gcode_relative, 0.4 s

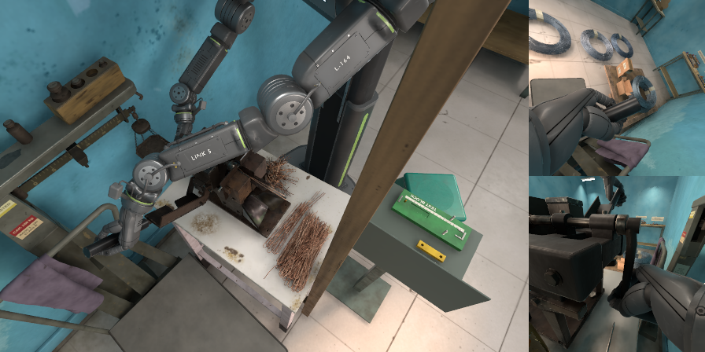R 459 -71 68, -13 64 -76, 93 34 13, 0, tips 12 38 103, 18 41 105, 3 41 103, -10 39 102, -24 40 91. L 769 144 280, 90 -34 -27, -13 -80 58, 0, tips 13 -42 100, 22 -46 104, 3 -36 102, -10 -41 101, -23 -57 92. Base. Camera 591 525 925, -27 -42 -87, -82 57 -2

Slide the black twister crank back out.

T1 M100 (thumb) 1.7 0.0 1.4
T2 G91 G1 X0.0 Y0.0 Z0.0 A0.0 B0.0 C0.0 S37.0
T2 M100 (thumb) 0.7 34.2 2.8
T2 M100 (index) -2.4 -19.4 2.2
T2 M100 (middle) -0.6 -23.9 3.4
T2 M100 (ring) -0.3 -22.2 2.0
T2 M100 (little) -1.9 -18.6 0.0
